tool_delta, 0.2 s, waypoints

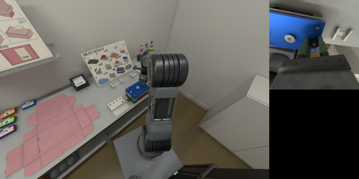R 77 510 517, 0 100 0, 49 0 87, 27. Base. Head -27 49. Camera 612, 0 76 65, 100 0 0

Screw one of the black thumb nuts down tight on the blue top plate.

R499499500500500556473 B500500500
